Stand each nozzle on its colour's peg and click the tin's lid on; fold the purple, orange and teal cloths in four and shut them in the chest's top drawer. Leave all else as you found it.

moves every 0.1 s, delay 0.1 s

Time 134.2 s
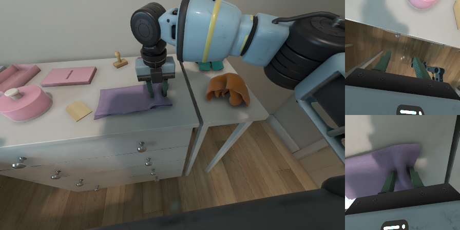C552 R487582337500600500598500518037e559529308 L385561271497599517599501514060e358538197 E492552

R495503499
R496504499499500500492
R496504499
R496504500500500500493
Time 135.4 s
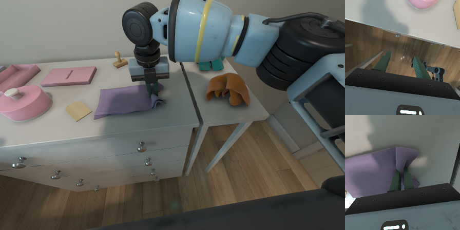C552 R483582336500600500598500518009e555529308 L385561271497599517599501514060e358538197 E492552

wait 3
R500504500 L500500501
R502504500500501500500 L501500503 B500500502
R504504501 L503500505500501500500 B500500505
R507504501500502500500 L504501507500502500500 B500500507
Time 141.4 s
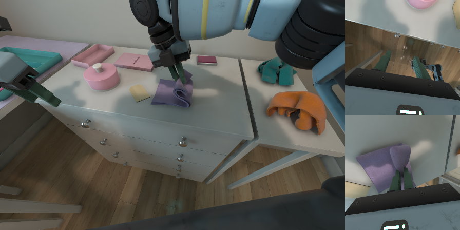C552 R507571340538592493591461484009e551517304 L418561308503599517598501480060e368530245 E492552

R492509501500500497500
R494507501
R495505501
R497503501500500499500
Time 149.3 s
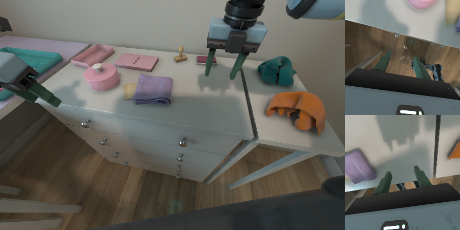C552 R535558332499600500598501483060e603512295 L418561308503599517598501480060e368530245 E492552

R500500500
hold
hold
hold
L498508501502500500500
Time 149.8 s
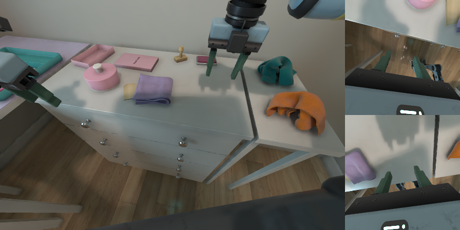C552 R535558332499600500598501483060e603512295 L418561308503599517598501480060e368530245 E492552

L496516501505500499500
L493525502507500498500
L491530503509500498500
L491533503509500498500
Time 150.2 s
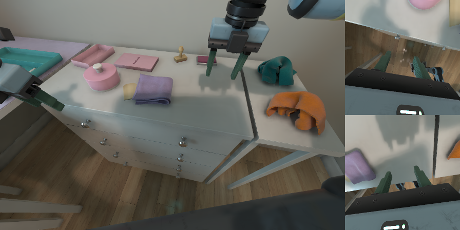C552 R535558332499600500598501483060e603512295 L416569309504597524598501480060e364535238 E492552

L491533502509500498500
L491534502509500498500
L491534503509500498500
L493532505508500498500
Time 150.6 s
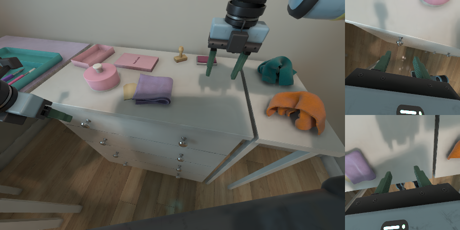C552 R535558332499600500598501483060e603512295 L413584310507593537598500480060e361541229 E492552

L496531508507500498500
L499528511e501506502
L501524512501500500500e503504510
L503517510
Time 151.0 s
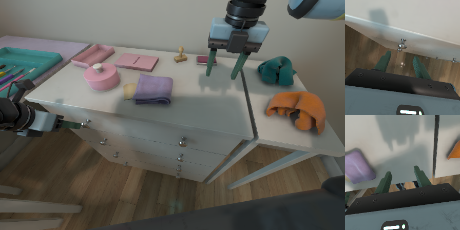C552 R535558332499600500598501483060e603512295 L411597314509589544598500480060e361545229 E492552

L502512507
L501506504
hold
hold
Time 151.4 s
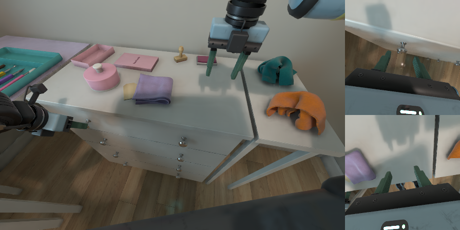C552 R535558332499600500598501483060e603512295 L412601317509589544598500480060e361546231 E492552

hold
L500501500500500500496
L500503502
L500505503
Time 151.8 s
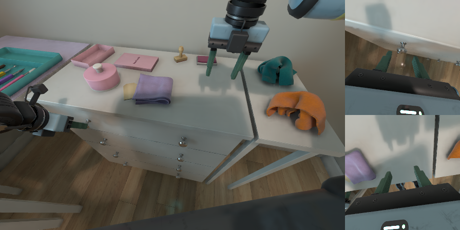C552 R535558332499600500598501483060e603512295 L412602317509589544598500480056e362546231 E492552

L500505503
L500505502
L500505502
L501505503
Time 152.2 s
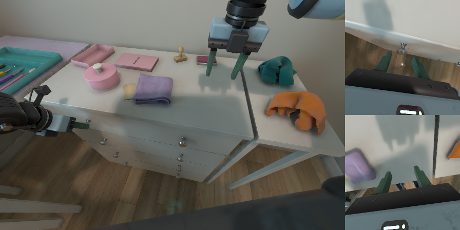C552 R535558332499600500598501483060e603512295 L412604318509589544598500480056e362547232 E492552

L501505503
L500505503
L500505502
L501505502
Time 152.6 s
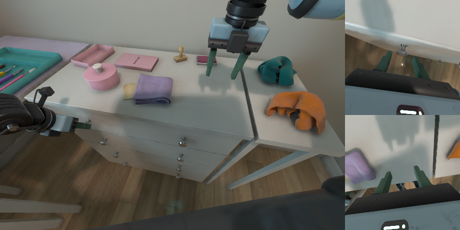C552 R535558332499600500598501483060e603512295 L412606319509589544598500480056e362548233 E492552

L501505503
L500505503
L500505503
L500505503
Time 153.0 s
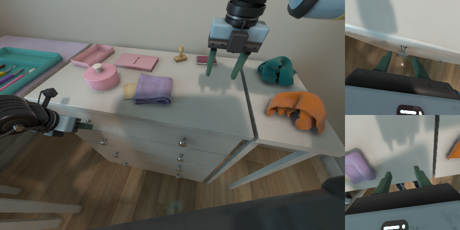C552 R535558332499600500598501483060e603512295 L412608320509589544598500480056e363549234 E492552

L501505502
L501505502
L500505502
L500504502
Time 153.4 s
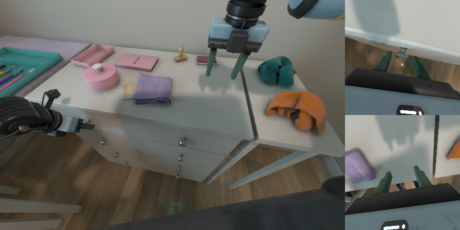C552 R535558332499600500598501483060e603512295 L412610321509589544598500480056e363549236 E492552

L500503502
hold
hold
hold
L500500500500500500460
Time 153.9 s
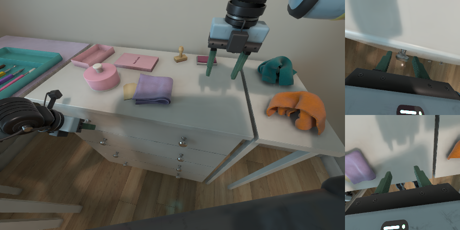C552 R535558332499600500598501483060e603512295 L412611322509589544598500480056e364550236 E492552

L500500500500500500460
L500500500500500500460
L500500500500500500464
hold
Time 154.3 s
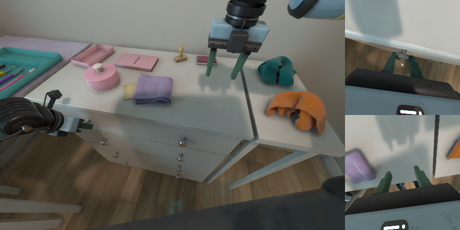C552 R535558332499600500598501483060e603512295 L412611322509589544598500480035e364550236 E492552

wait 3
L501500499
L500500497
L500500494
L499500492
L499500491
L499500489
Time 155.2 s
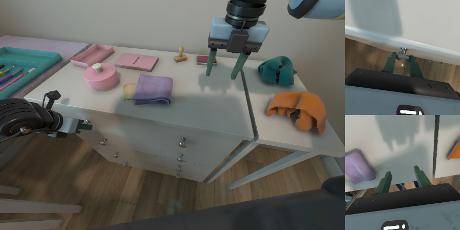C552 R535558332499600500598501483060e603512294 L412611321509589545598500480035e363550234 E492552

L498500488
L498500487
L498500487499500500500
L498500488
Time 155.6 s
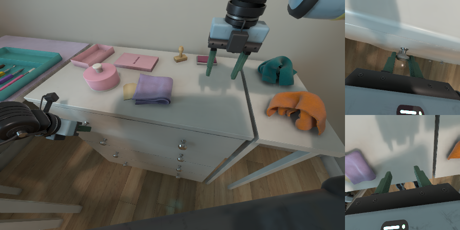C552 R535558332499600500598501483060e603512295 L412611319509589545598500480035e362549233 E492552

L498500490
hold
hold
hold
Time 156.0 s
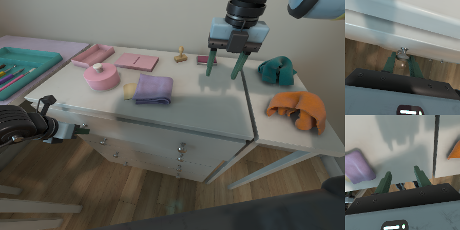C552 R535558332499600500598501483060e603512295 L411611316509589545598500480035e362549230 E492552

L499500493
L498500488
L496500482498500500500
L496500478
L495499476
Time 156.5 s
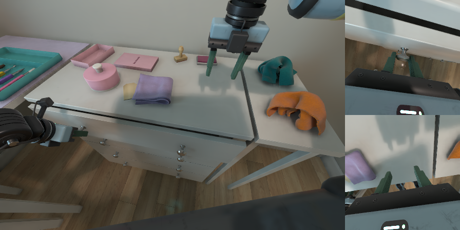C552 R535558332499600500598501483060e603512295 L410611312509589545598500480035e360548225 E492552

L495499477497500501500
L495499478
L495499478
L495499477498500501500
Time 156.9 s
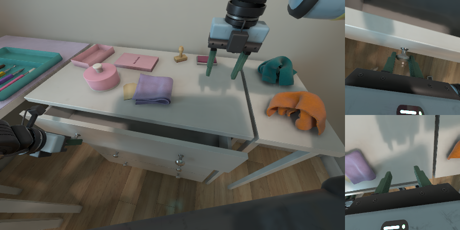C552 R535558332499600500598501483060e603512295 L409611303509590544598500480035e359547217 E492552

L494499476
L494499477497500501500
L494499477
L494499477
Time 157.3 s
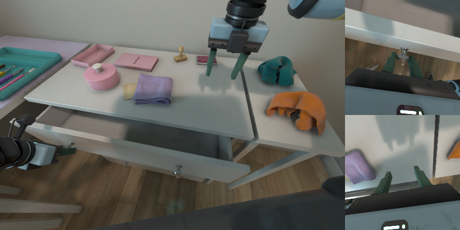C552 R535558332499600500598501483060e603512295 L407611294508590542598500480035e358545210 E492552

L494499477498500500500
L494499477
L494499478497500501500
L494499477
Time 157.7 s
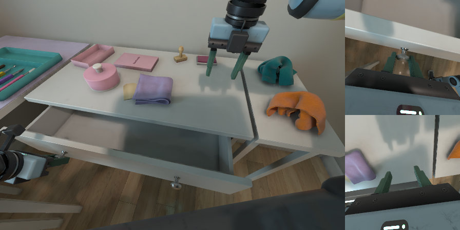C552 R535558332499600500598501483060e603512295 L405611286509591541598500480035e358543201 E492552

L494499477
L493499477498500501500
L493499477497500501500
L494499479e503496480
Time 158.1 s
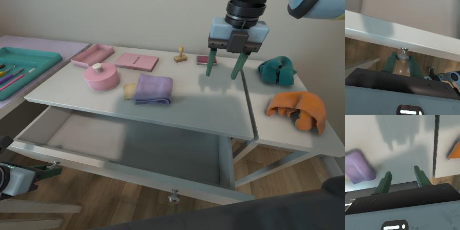C552 R535558332499600500598501483060e603512295 L404611277508591540598500480035e359540192 E492552

L494498482
L495499486
L495499490498500500500
L496499494
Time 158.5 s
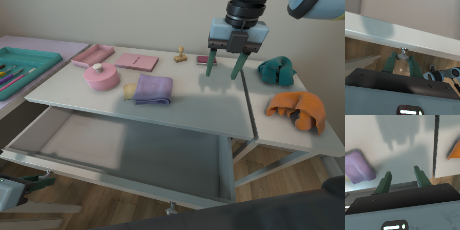C552 R535558332499600500598501483060e603512295 L403611271508592539598500480035e360538186 E492552

hold
hold
L500500500500500500500
hold
hold
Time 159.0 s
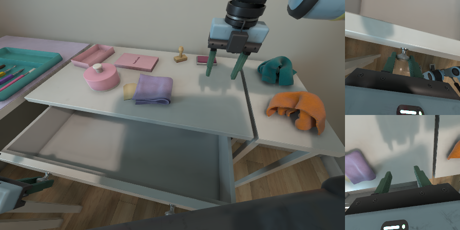C552 R535558332499600500598501483060e603512295 L403611271508592538598500480035e360538187 E492552

hold
R496500501 L499500499500500500522
R492501502
R487502503500499501500 L498496499497500501500
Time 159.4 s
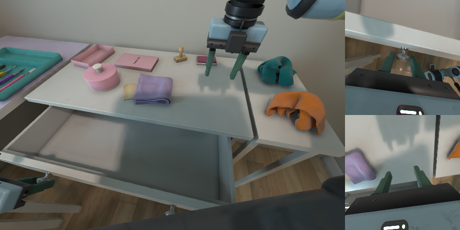C552 R533558332499600500598501483060e602512296 L402611270508592538598500480056e360538186 E492552

R485502504501499502500 L498492498493499502500
R483502505501499503500 L498488497490499502500
R483502505 L499485497488499503500
R483502504500499502500 L500479497487499503500
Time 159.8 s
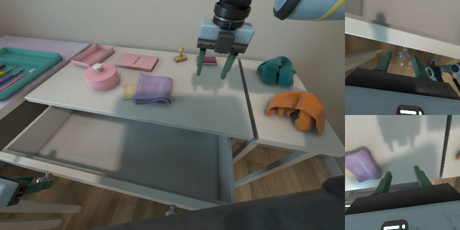C552 R526559334496600501599504484060e597513298 L401607269505597525598500481057e359539191 E492552

R483502504500499502500 L500474497487500503500
R483502504501499502500 L500468498487500502500
R484502504501499502500 L500464498487500502500
R484502504500499502500e489498503 L500462498487499503500
